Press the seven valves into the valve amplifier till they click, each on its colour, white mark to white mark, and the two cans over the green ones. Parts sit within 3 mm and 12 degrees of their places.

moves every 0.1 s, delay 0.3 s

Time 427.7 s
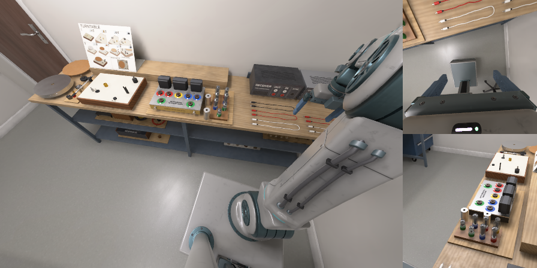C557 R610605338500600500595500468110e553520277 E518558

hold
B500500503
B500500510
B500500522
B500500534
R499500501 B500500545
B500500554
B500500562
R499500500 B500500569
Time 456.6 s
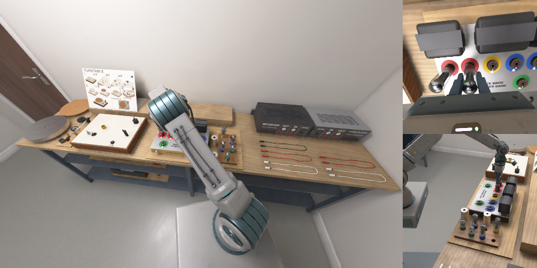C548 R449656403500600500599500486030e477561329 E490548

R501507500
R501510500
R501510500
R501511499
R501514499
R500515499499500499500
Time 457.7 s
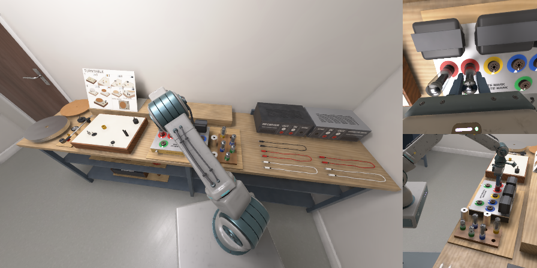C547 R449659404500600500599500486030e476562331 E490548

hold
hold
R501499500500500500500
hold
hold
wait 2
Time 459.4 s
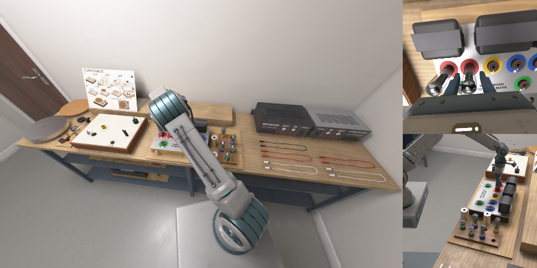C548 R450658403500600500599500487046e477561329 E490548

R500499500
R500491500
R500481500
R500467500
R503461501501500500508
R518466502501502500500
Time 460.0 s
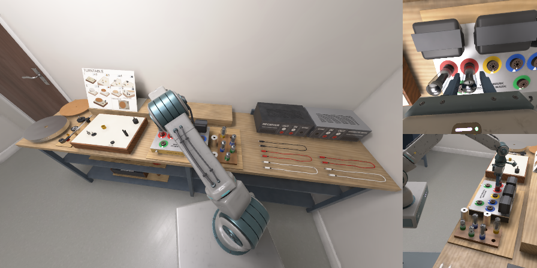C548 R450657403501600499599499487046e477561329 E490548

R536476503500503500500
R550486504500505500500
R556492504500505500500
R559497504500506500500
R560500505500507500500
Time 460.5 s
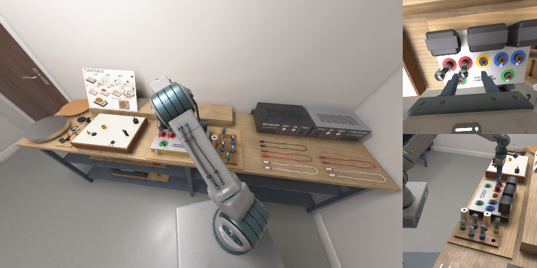C548 R457641404501600501599499484054e483553326 E490548

R560502505499508499500e518493504
R559503504500508499500e517495505
R558504504500508500500e518496506
R559505504500508500500
R559507504500507500500
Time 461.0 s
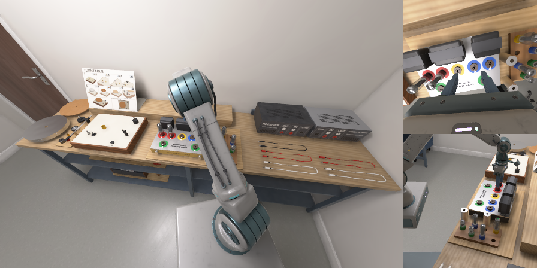C548 R486640406501600500596499473054e494546326 E490548

R558509504500507499500
R557511504500507499500
R555513504500506500500
R548515503500504500500
R538516502500503500500
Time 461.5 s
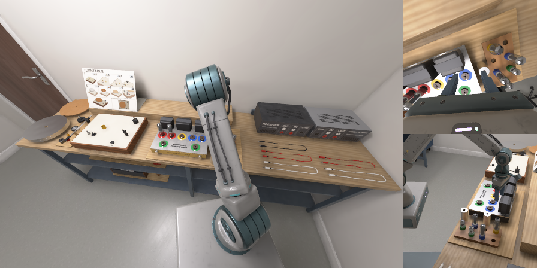C548 R516643408501600500592499461054e505545331 E490548

R523515501
R512512501500501500500
R505507500500501499500
hold
hold
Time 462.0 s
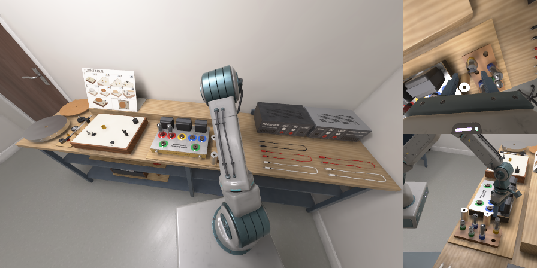C548 R537650409501600500589499454054e514548337 E490548

hold
R500512500501500501500
R499526500
R499539499
R500542499
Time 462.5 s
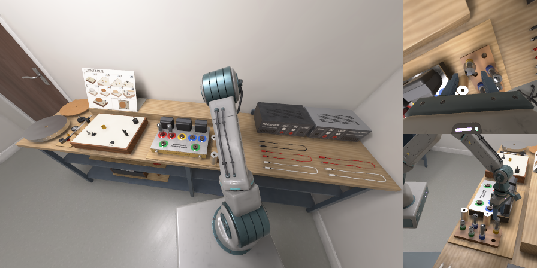C548 R538652409501600500589499454054e514549338 E490548

R501534499
R500523500
R500511500
hold
hold
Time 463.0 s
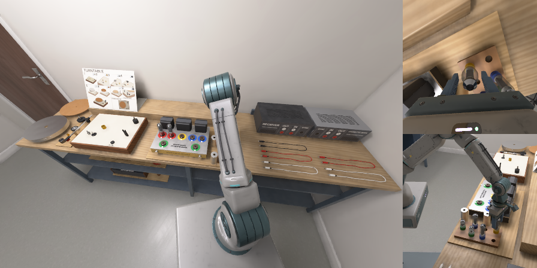C548 R538669409500600500589500454054e515556345 E490548

R500499500500500500475
hold
hold
R500500500
hold
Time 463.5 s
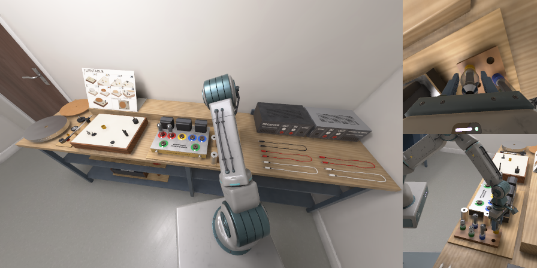C548 R538672409500600501589500454040e515557346 E490548

hold
R500495500e496499498
R500488500
R500476500
R500465500
R499454500500499500500
R497448500
R489446499500497500500
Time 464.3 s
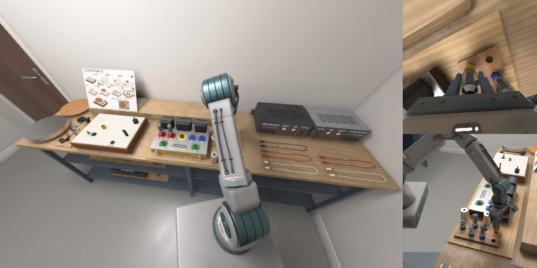C548 R538667409500600501589500454039e514555344 E490548

R481449498500496500500
R469456497499495500500
R460463496499494500500
R452472495500493500500
R448478494500493501500
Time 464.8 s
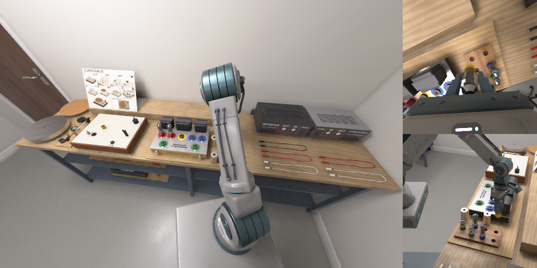C548 R534642409501600501590500457039e513544333 E490548

R446486493500493501500
R445492494500493500500e480499489
R444497493500493500500e478502492
R444501493500493500500
R445508493500493500500
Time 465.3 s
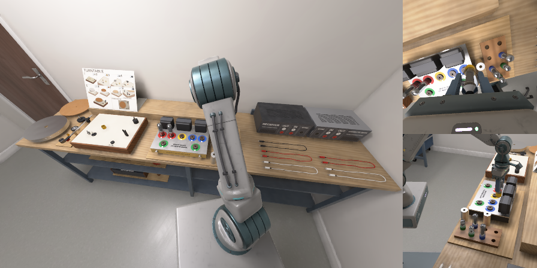C548 R511628406500600501595500467039e507539324 E490548

R447514494500493501500
R450521494500494501500
R456526495500495500500
R467529496500496500500
R479529498500496500500
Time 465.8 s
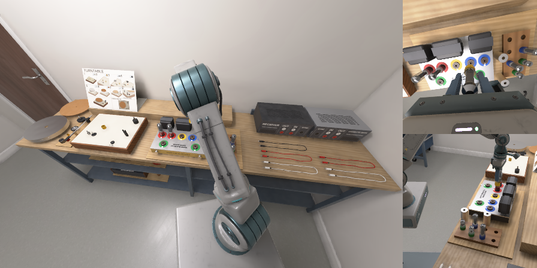C548 R483630403500600501598500479039e496542321 E490548

R491523499
R497516499
R499507500
R500503500
R501500500
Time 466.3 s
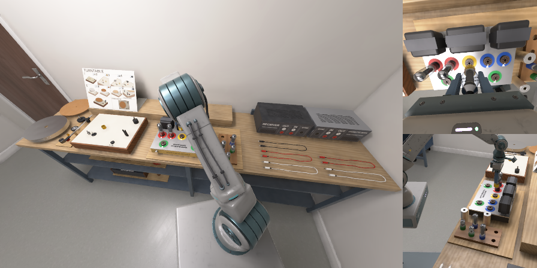C548 R468644401500600500599500487039e488548324 E490548

hold
R501500500
R500506500
R500512499
R500517499499499500500
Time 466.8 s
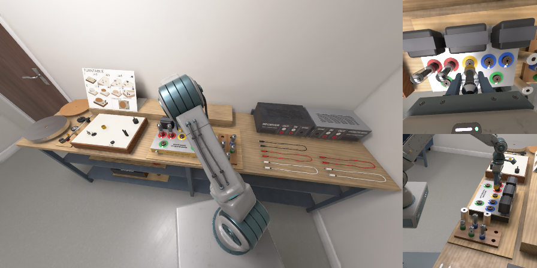C548 R467646401500600501599500486039e488549325 E490548

R500518499
R500517499
R500514499
R500509500
R501507500
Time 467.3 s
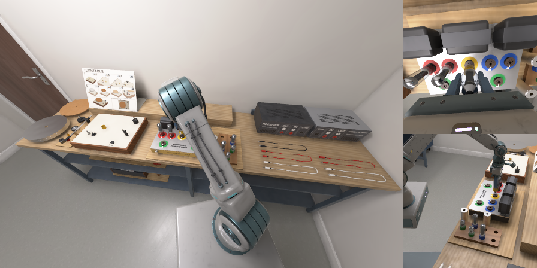C548 R467652401500600500599500487039e487551327 E490548

hold
hold
hold
R501504500
R501508500
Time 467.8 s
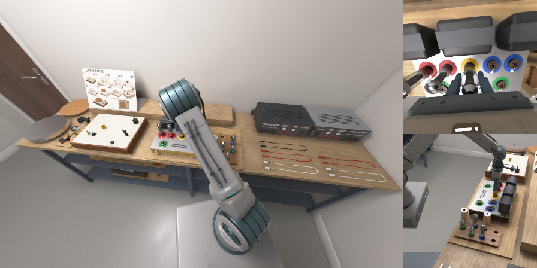C548 R467657401500600500599500487039e486553328 E490548

R501510500e494506502
R501509500
R501511499
R501514499
R501515499
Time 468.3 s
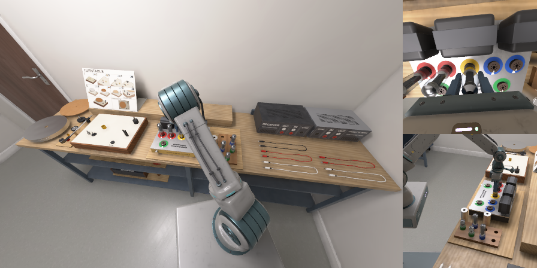C548 R467659401500600500599500487039e485554329 E490548

R501514499
R501509499
R501504499
R501500499
R501498499
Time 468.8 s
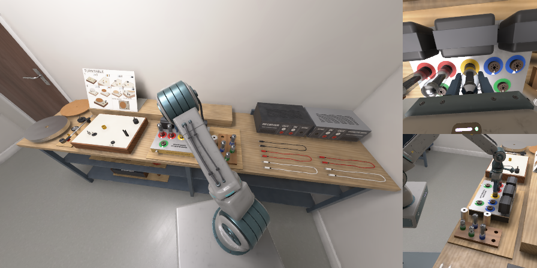C547 R467660401500600500599500487039e484555330 E490548

R501497499
hold
hold
R501498500500500500515
hold
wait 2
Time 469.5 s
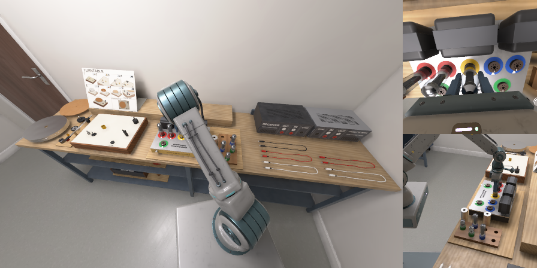C548 R467659401500600500599500488039e485554329 E490548

hold
hold
hold
R500491500
R500481500
R500466500
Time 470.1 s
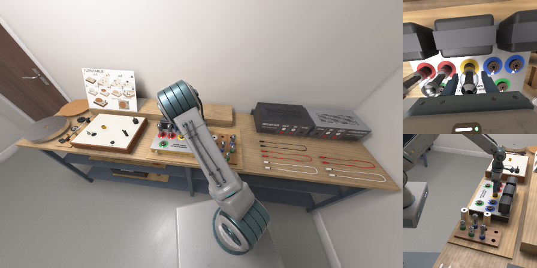C548 R467659401500600500599500488054e485554329 E490548

R502459499500500500492
R511461497500498500500
R523471493500495500500
R538483488500491500500
R549492485500488499500
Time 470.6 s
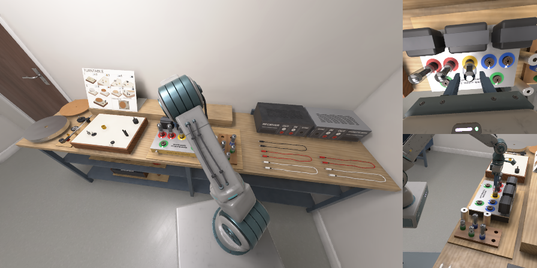C548 R468645400500600500599500488046e488549325 E490548

R555499482500485499500
R556503483500484500500
R555506483500483500500
R555508483500482500500
R554510482500482499500e523491495
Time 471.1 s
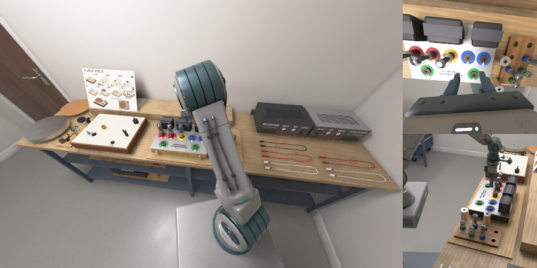C548 R490639394500600501600500507046e499538319 E490548

R554511482500482499500e521493497
R552514483499484499500e521496500
R550517484499486500500e521498503
R543519487500489500500
R532519490500492500500
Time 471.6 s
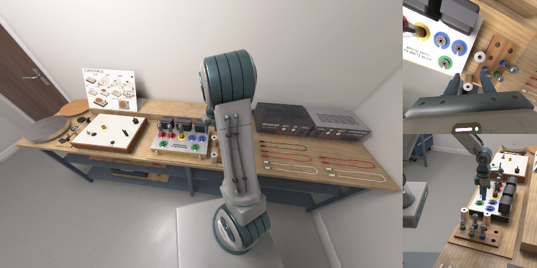C548 R517644385500600501593499538046e513532315 E490548

R519516494500495499500
R510513496500497499500
R504507498
hold
hold
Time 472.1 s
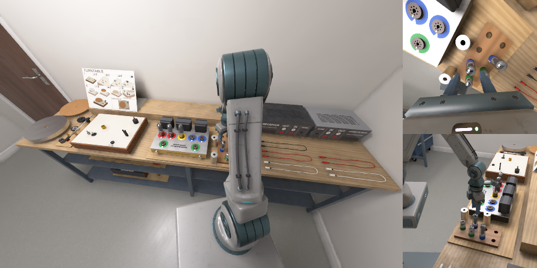C548 R534653379500600500586499551046e521532318 E490548

hold
R499511501500499500500
R499523501
R499533501499499500500
R500535500
R500529500
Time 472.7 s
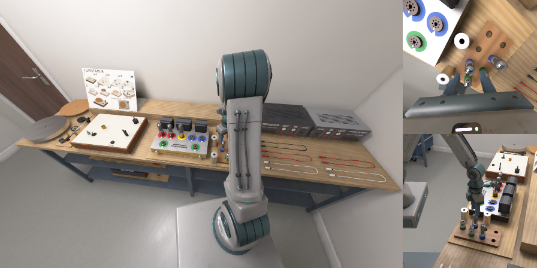C548 R534655379501600501585499552046e521533320 E490548

R501520500
R500509500
hold
R500500500
R500500500500500500473
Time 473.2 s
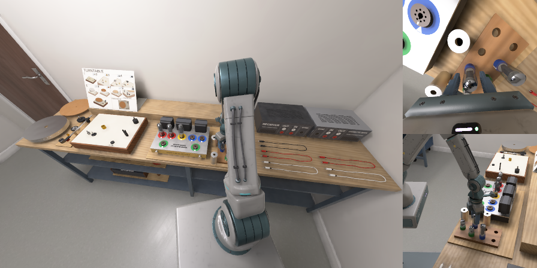C548 R534670379501600500585500553046e521540330 E490548

hold
hold
hold
hold
hold
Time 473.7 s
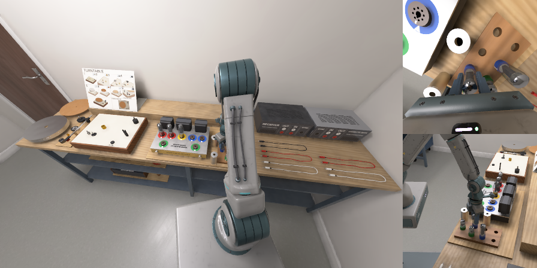C548 R534671379501600500585500553030e521541331 E490548

R501494500
R501487500
R500475500
R498464501
R494453503500503500500
R489449505500508500500
R476454509500513500500
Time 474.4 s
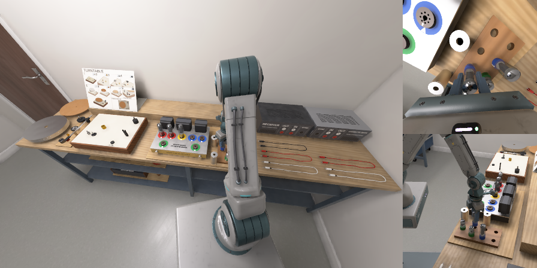C548 R534664379501600500585500553030e521538327 E490548

R463464514500516500500
R455477517500519500500
R453487518500520500500
R454494518500520501500e474509506
R453498518500519501500
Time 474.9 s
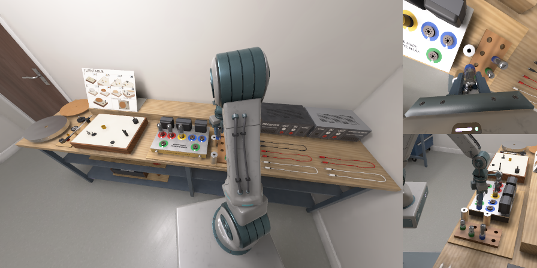C548 R523642384501600500593499536030e518531315 E490548

R451502518500519500500
R451506519501518500500
R457509517501515500500
R465510514500511501500
R477510509500507501500
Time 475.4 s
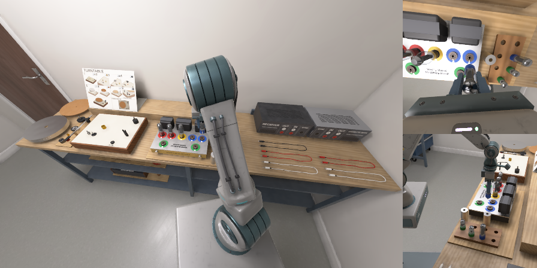C548 R499640393501600500600499502030e505536318 E490548

R486509505500504501500
R494505502
hold
hold
hold
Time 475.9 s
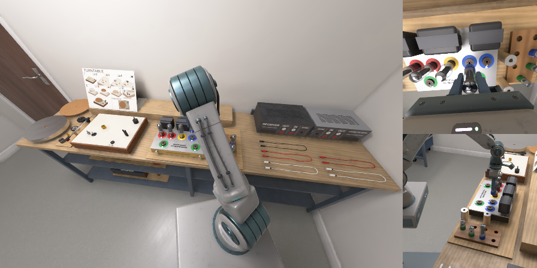C548 R485645398500600500599500487030e496543323 E490548

hold
R501506500
R501513499
R501518499500501499500
R500519500
R500517500
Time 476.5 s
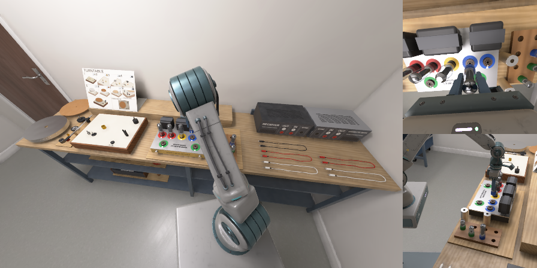C548 R485647398500600500599500487030e495543324 E490548

R501513500
R501509499
R500507499
R500504500
hold
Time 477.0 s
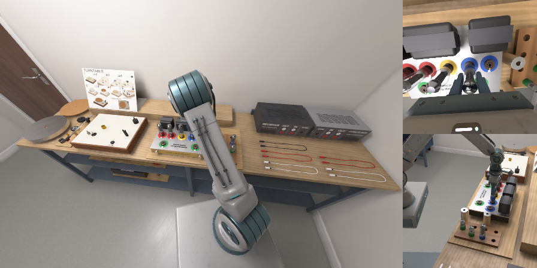C548 R485655398501600500599499486030e493547327 E490548

hold
hold
R501503500
R501507500
R501510500
R501510500
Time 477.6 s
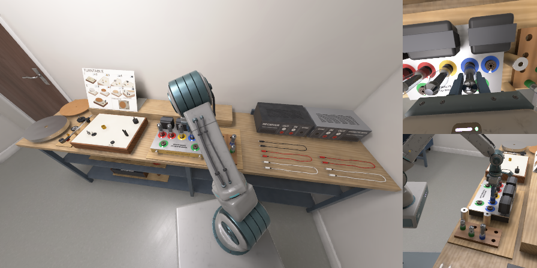C548 R485656398500600500599500486030e493547327 E490548

R501511500
R501514500
R501515500
hold
R501509499
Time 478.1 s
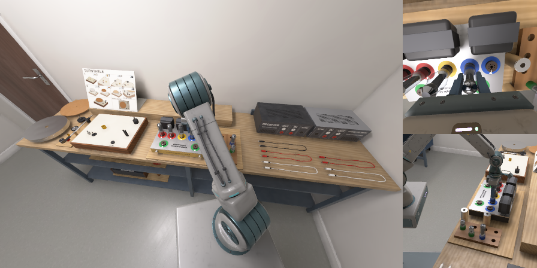C547 R485659399500600500599500486030e493548329 E490548

R501504499
R501500499
R501498499
R501497499
hold
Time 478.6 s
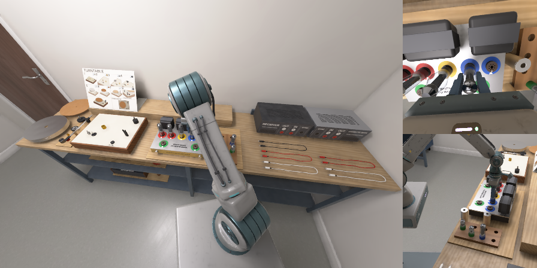C548 R485658398500600500599500486030e493548328 E490548

hold
R501498499500500500516
hold
hold
hold
hold
